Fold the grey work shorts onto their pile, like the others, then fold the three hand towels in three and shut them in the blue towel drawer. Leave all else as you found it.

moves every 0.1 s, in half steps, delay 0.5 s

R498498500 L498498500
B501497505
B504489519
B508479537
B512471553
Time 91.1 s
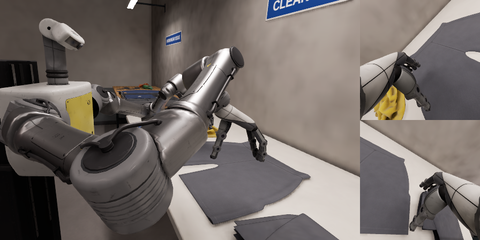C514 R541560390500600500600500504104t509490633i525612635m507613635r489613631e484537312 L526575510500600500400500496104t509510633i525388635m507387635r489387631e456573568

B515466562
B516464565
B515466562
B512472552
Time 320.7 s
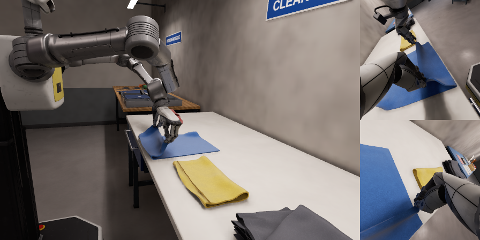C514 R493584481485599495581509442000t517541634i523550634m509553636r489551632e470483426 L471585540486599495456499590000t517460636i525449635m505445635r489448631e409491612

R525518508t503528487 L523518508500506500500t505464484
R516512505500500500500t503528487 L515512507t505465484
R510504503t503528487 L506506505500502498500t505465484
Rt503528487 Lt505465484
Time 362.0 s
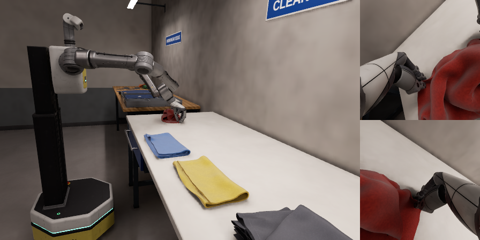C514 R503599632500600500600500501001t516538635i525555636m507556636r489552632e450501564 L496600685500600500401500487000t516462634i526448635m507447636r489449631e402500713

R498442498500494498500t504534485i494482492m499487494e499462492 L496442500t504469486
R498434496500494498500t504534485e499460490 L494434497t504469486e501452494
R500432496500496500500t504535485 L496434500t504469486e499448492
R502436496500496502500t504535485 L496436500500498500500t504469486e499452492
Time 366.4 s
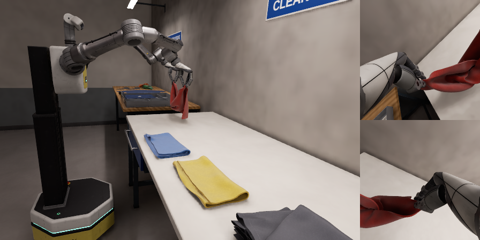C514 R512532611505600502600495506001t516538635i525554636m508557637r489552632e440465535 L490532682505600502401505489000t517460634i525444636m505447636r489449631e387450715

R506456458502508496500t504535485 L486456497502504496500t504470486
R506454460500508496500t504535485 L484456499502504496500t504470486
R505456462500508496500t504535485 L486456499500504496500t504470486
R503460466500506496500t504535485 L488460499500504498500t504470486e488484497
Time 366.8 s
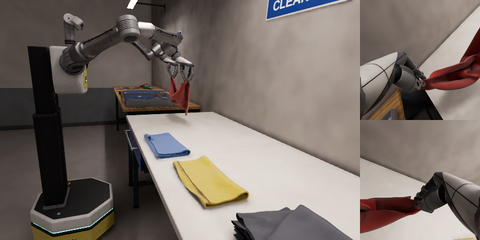C514 R514523602508600503600492500001t516538635i525554636m508557637r489552632e436462529 L488523681508600503401509493000t517459634i525444636m505447636r489449631e382444716

R503468470502506498500t504535485 L488468499502504498500t504470486e493486493
R500476480t504535485 L492478497t504470486e496492496
R499486490500502498500t504535485 L494488499t504470486e500500498
R498492498t504535485 Lt504470486e502502498
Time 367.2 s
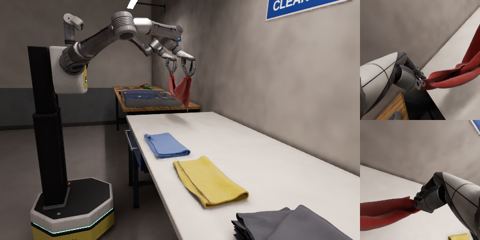C514 R516514594511599504599489494001t516538635i525554636m508557637r489552632e432460523 L486514680512599504401512496000t517459634i525444636m505447636r489449631e378440717

Rt504535485 Lt504470486
Rt504535485 Lt504470486
Rt504535485 Lt504470486
Rt504535485 Lt504470486
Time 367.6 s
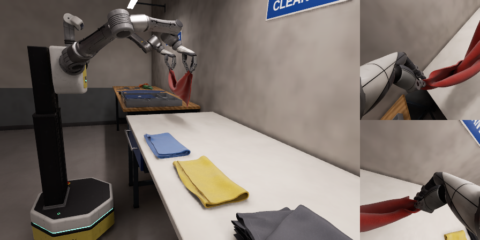C514 R517509588512599505599488491001t516538635i525554636m508557637r489552632e430458519 L484508679513599505401513498000t517459634i525444636m505447636r489449631e375436717

Rt504535485 Lt504470486
Rt504535485 Lt504470486
Rt504535485 Lt504470486
Rt504535485 Lt504470486
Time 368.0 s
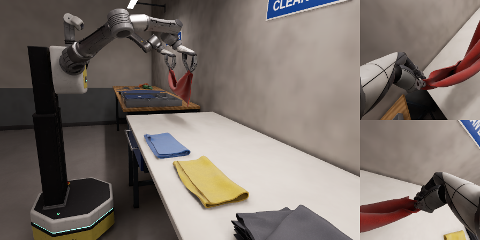C514 R517508588513599505599488491001t516538635i525554636m508557637r489552632e429458519 L484508680513599505401513498000t517459634i525444636m505447636r489449631e375436717

Rt504535485 Lt504470486
Rt504535485 Lt504470486
Rt504535485 L496498502500500498500t504470486
R494498503t504535485 L496492498t504470486
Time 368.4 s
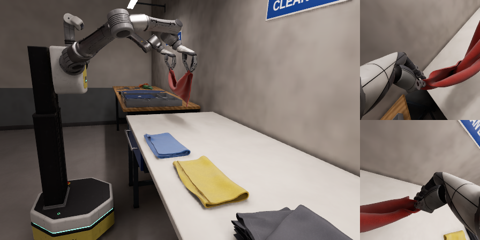C514 R517508588513599505599488491001t516538635i525554636m508557637r489552632e429458519 L484508680513599505401513498000t517459634i525444636m505447636r489449631e375436717

R491498505500498500500t504535485 L495486493t504470486
R489500511500496502500t504535485 L493474485500502498500t504470486
R487502515498494504500t504535485 L492464477500504498500t504470486
R482506518498490504500t504535485 L493452469502504498500t504470486
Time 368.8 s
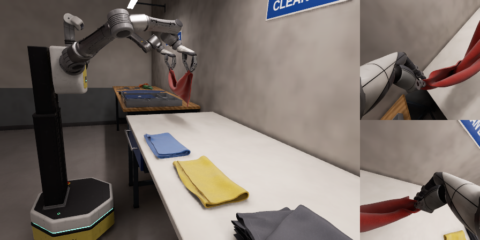C514 R517508588513599505599488491001t516538635i525554636m508557637r489552632e429458519 L484508680513599505401513498000t517459634i525444636m505447636r489449631e375436717

R480510522498488504500t504535485 L493446465502504498500t504470486e499480470
R478514524498490504500t504535485e507500511 L495440463502504496500t504470486e497478470
R476516526498488504500t504535485 L495440463502506496500t504470486e499482472
R475518528498488504500t504535485 L497438466t504470486e500486474
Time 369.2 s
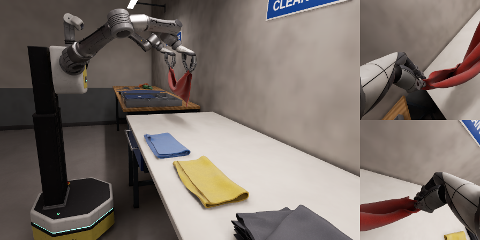C514 R516509589512599505599489493001t516538635i525554636m508557637r489552632e429458519 L484505677514599505401514499000t517459634i525444636m505447636r489449631e374435716

R475520528498488504500t504535485 L501440468500504496500t504470486e504490474
R473522528498486504500t504535485 L505440470502504496500t504470486e507490472
R471526528498484504500t504535485 L507440470502504496500t504470486e507492472
R471530528498484504500t504535485 L505438470503504494500t504470486e507492470
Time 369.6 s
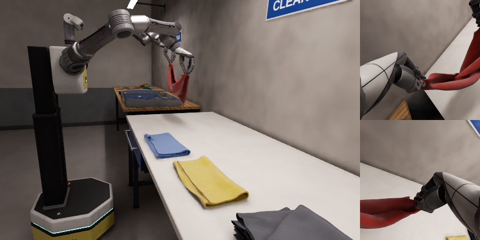C514 R512512593509600504600491500001t516538635i525554636m508557637r489552632e430458520 L484493670516598506401516502000t517459634i525444636m505447636r489449631e373430711

R469534529498482504500t504535485 L505436470503504494500t504470486e509494471
R469538529498482504500t504535485 L504436474503504494500t504470486e510496473
R469542531499482506500t504535485 L504436474t504470487e511496471
R469544527499482506500t504535485 L504442476502504496500t504470487e511498471
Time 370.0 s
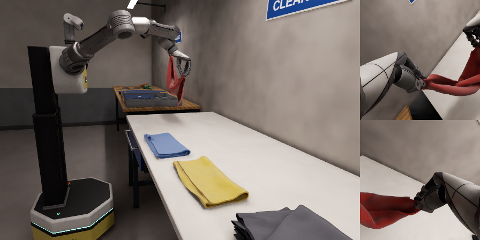C514 R507517599506600502599494510001t516538635i524554636m507557637r489552632e431459521 L485481663518598507402518506000t517459634i525444636m505447636r489449631e372427706

R472540526500484504500t504535485 L504448478502504496500t504470486
R476528520500488502500t504535485 L501462484502502496500t504470486
R483518514500492502500t504535485 L499474492500500496500t504470486
Rt504535485 L496488498t503470486
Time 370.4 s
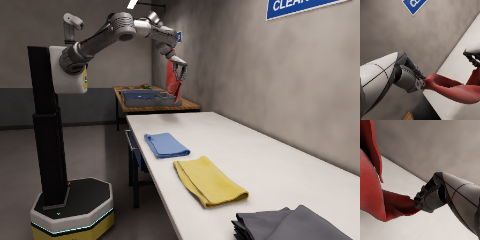C514 R501525605503600501597497523001t516538635i524554635m507557637r489552632e433461522 L487468657522597508403521509000t517459634i525444636m505447636r489449631e372424700

R496500504t504535485 L496494500t503470487
Rt504535485 Lt503470487
Rt504535485 Lt503470486
Rt504535485 Lt503470486
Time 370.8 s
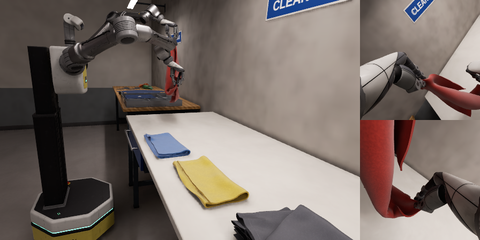C514 R496532609500600501594500533001t516538635i524554635m507557637r489552632e434465523 L489459652524597509403523511000t517459634i525444636m505447636r489449631e373423695

Rt504535485 Lt503470486
Rt504535485 Lt503470486
Rt504535485 Lt503470486
Rt504535485 Lt503470487
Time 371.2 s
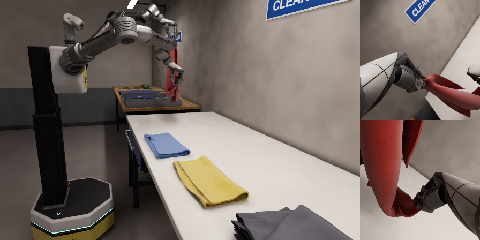C514 R496533610499600501594500534001t516538635i524554635m507557637r489552632e435465523 L489458652525596509403524511000t517459634i525444636m505447636r489449631e373423695

Rt504530488i497486494m499491495r500502500 Lt503470487
Rt501513495i500502500m499503498r500507500 Lt503470486
Rt499495499i500515501m499515500r500519500 Lt504470486
Rt498488499i501519500m499516499r500520500 Lt504470486
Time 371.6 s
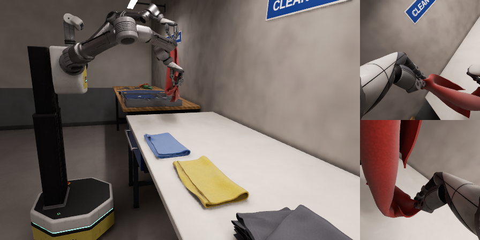C514 R496533610499600501594500533001t516538635i524554635m507557637r489552632e435465523 L489458652525596509403524511000t517459634i525444636m505447636r489449631e373423695

Rt498485500i500518499m499514499 Lt504470486
Rt499491500i500510499m500506499r500507500 Lt503470486
Rt500498500i499503500 Lt503470486
Lt503470486
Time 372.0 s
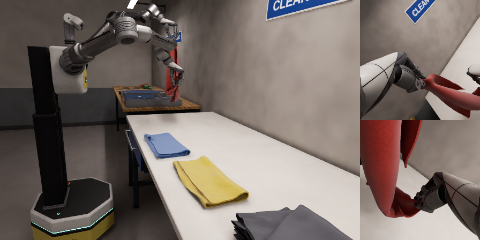C514 R496533610499600501594500533003t517539635i525557636m507560636r489556631e435465523 L489458652525596509403524511000t517459634i525444636m505447636r489449631e373423695

Ri500499500m500499500 Lt503470486
Lt503470486
Lt503470486
Lt503470486
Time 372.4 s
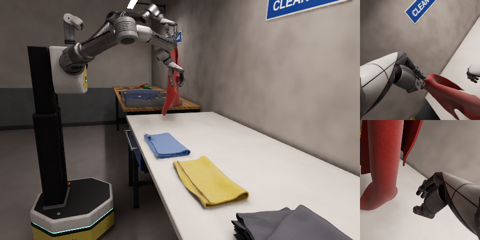C514 R496533610499600501594500534034t515526634i525576635m506575635r489575632e435465523 L489458652525596509403524511000t517459634i525444636m505447636r489449631e373423695

Lt503470486
Lt503470487
Lt503470487
Lt503470486
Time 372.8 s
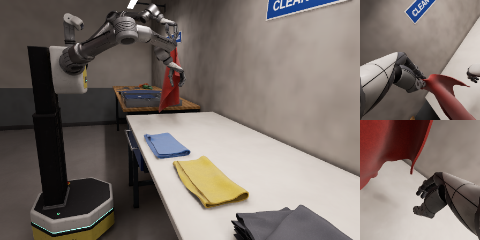C514 R496533610499600501594500534032t515526634i525575635m506575635r489575632e435465523 L489458652525596509403524511000t517459634i525444636m505447636r489449631e373423695

R496498500 Lt503470486
R494500497498498500500 Lt503470486
R491504491498494500500 Lt503470486
R487506485500492500500 Lt503470486
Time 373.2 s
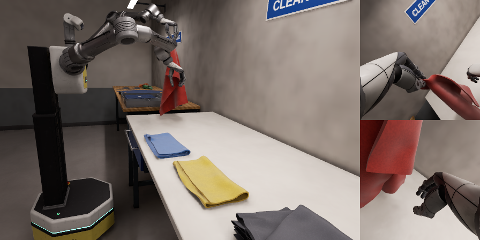C514 R496533610499600501594500534032t515526634i525575635m506574635r489575632e435465523 L489458652525596509403524511000t517459634i525444636m505447636r489449631e373423695

R484508480500490500500 Lt503470486
R482510476500488500500 Lt503470486
R482510474500486500500 Lt503470486
R480510474500486500500 Lt503470486
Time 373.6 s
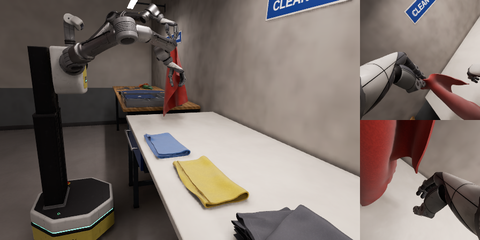C514 R495533609499600500594501535032t515526634i525575635m506574635r489575632e435465523 L489458652525596509403524511000t517459634i525444636m505447636r489449631e373423695

R480512474500486500500 Lt503470486
R480512474500486500500 Lt503470486
R480512474500486500500 Lt503470486
R482510474500486500500 Lt503470486
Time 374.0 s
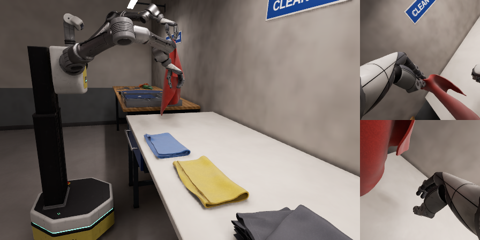C514 R493536604500600500591500542032t515526634i525575635m506574635r489575632e432467518 L489458652525596509403524511000t517459634i525444636m505447636r489449631e373423695

R482510474500486500500 Lt503470486
R480512474500488500500 Lt503470486
R482510476500488500500 Lt503470486
R484510478500488500500 Lt503470486
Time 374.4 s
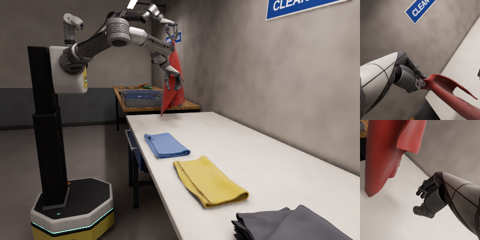C514 R489539599500600500586500551032t515526634i525575635m506574635r489575632e429469511 L489458652525596509403524511000t517459634i525444636m505447636r489449631e373423695

R487508485500492502500 Lt503470486
R491504491500494502500 Lt503470486
R494500495 Lt503470486
Lt503470486
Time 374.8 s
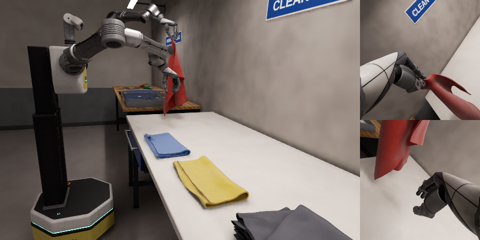C514 R486541593500600500581500559032t515526634i525575635m506574635r489575632e425471505 L489458652525596509403524511000t517459634i525444636m505447636r489449631e373423695

Lt503470486
R496498502 Lt503470486
Lt503470486
Lt503470486
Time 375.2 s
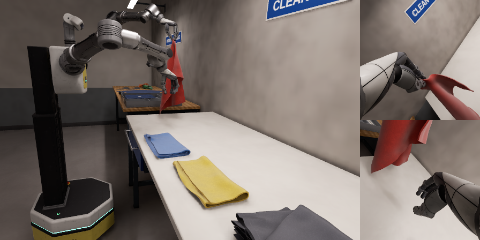C514 R484543590499600500577501564032t515526634i525575635m506574635r489575632e423473501 L489458652525596509403524511000t517459634i525444636m505447636r489449631e373423695

Lt503470486
Lt503470486
Lt503470486
Lt503470486
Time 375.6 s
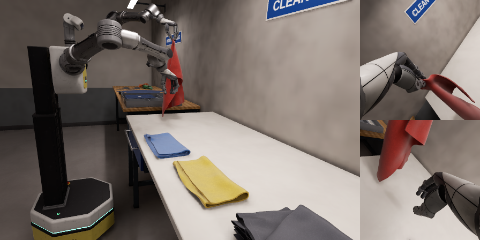C514 R484543590499600500577501564032t515526634i525575635m506574635r489575632e422473501 L489458652525596509403524511000t517459634i525444636m505447636r489449631e373423695

Lt503470486
Lt503470486
Lt503470486
Lt503470486
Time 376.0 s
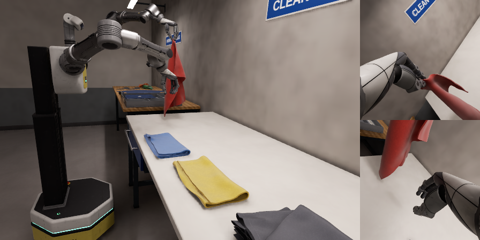C514 R484543590499600500577501564032t515526634i525575635m506574635r489575632e422473501 L489458652525596509403524511000t517459634i525444636m505447636r489449631e373423695

Lt503470486
Lt503470486
Lt503470486
Lt503470486
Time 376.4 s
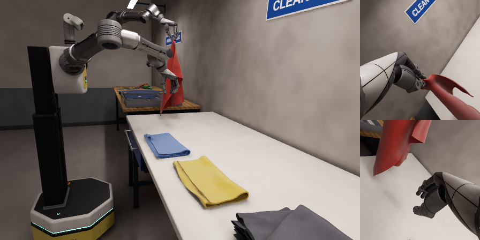C514 R484543590499600500577501564032t515526634i525575635m506574635r489575632e422473501 L489458652525596509403524511000t517459634i525444636m505447636r489449631e373423695

Lt503470486
Lt503470486
Lt503470486
Lt503470486
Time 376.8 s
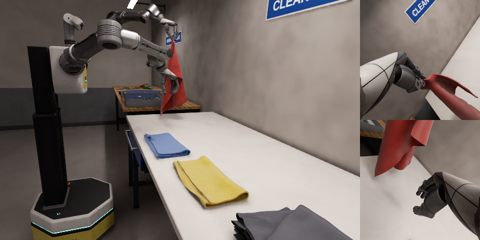C514 R484543590499600500577501564032t515526634i525575635m506574635r489575632e422473501 L489458652525596509403524511000t517459634i525444636m505447636r489449631e373423695

Lt503470486
Lt503470486
Lt503470486
Lt503470486
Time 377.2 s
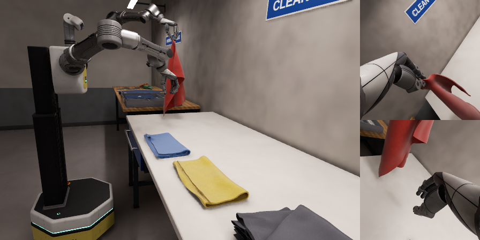C514 R484543590499600500577501564032t515526634i525575635m506574635r489575632e422473501 L489458652525596509403524511000t517459634i525444636m505447636r489449631e373423695

Lt503470486
Lt503470486
Lt503470486
Lt503470486
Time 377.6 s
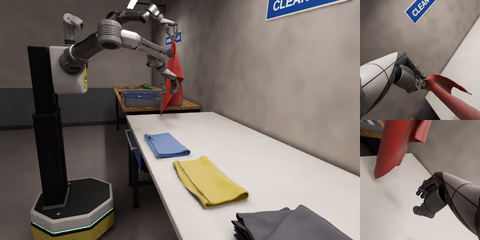C514 R484543590499600500577501564032t515526634i525575635m506574635r489575632e422473501 L489458652525596509403524511000t517459634i525444636m505447636r489449631e373423695

Lt503470486
Lt503470486
Lt503470486
Lt503470486
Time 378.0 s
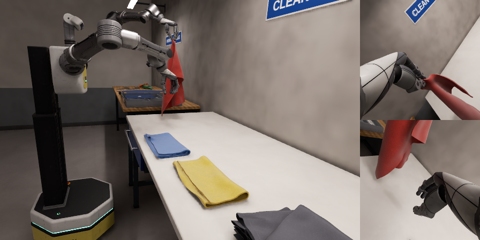C514 R484543590499600500577501564032t515526634i525575635m506574635r489575632e422473501 L489458652525596509403524511000t517459634i525444636m505447636r489449631e373423695

Lt503470486
Lt503470486
Lt503470486
Lt503470486
